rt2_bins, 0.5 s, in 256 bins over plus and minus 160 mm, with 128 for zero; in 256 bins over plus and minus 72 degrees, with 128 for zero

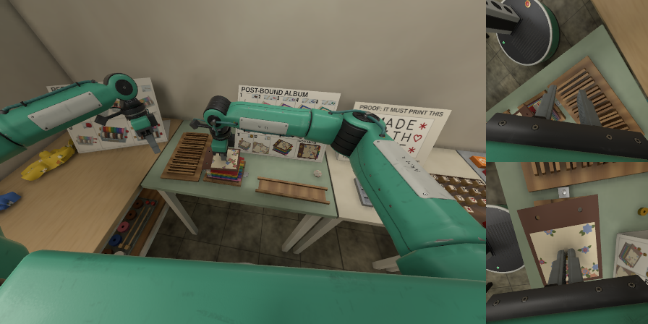R 550 106 915, 7 2 -100, 100 -3 7, 5. L 529 350 970, -22 -17 -96, 76 58 -28, 34. Camera 132 7 1392, 64 4 -77, 6 -100 0

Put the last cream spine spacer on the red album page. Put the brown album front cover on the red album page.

0 134 125 115 127 133 121 255 137 158 119 135 119 128 176
